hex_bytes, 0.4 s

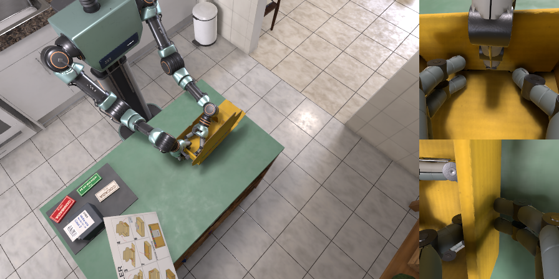R -133 1217 474, 28 94 17, -60 31 -74, 7, tips 0 -12 142, 12 12 143, -12 12 143. L -114 1230 491, -47 48 -74, -79 15 59, 50, tips 0 34 145, 12 -33 147, -12 -33 147. Base. Camera 1251, -1 91 41, 100 1 0

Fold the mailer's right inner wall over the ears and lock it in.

8447635B6800800800DEB8007818148008838128008828127FB7FC7FF8008008009A3800800800800800800800800800800800800
